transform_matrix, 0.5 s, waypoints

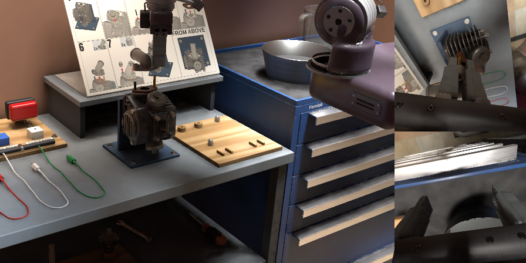R 314 -154 222, 0 0 -100, 0 100 0, 94. L 432 384 242, -1 0 -100, -87 50 1, 13. Base. Camera -792 1210 703, 72 -56 -40, -59 -80 6
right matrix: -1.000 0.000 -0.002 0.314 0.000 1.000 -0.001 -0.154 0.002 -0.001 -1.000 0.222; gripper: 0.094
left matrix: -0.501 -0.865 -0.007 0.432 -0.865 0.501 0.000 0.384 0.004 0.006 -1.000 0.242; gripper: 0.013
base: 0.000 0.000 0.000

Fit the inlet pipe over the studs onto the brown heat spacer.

right matrix: -1.000 0.000 -0.001 0.314 0.000 1.000 0.000 -0.155 0.001 0.000 -1.000 0.222
left matrix: -0.512 -0.859 -0.007 0.432 -0.859 0.512 0.003 0.385 0.001 0.007 -1.000 0.230; gripper: 0.000
